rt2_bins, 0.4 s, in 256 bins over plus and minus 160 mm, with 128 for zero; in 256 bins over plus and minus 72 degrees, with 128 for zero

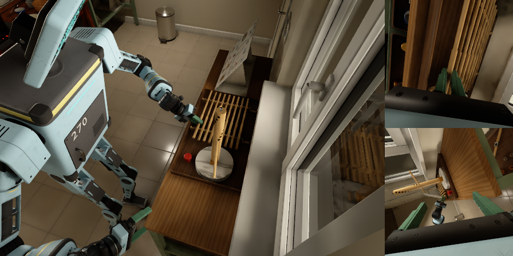R 404 -249 958, 42 83 -37, -17 -33 -93, 110. L 452 319 860, 71 15 -69, 70 -2 72, 12. Base. Camera 642 -460 1815, -17 60 -78, 96 27 -1

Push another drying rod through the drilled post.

0 128 128 128 128 128 128 0 131 132 152 146 134 111 255 128 128 128
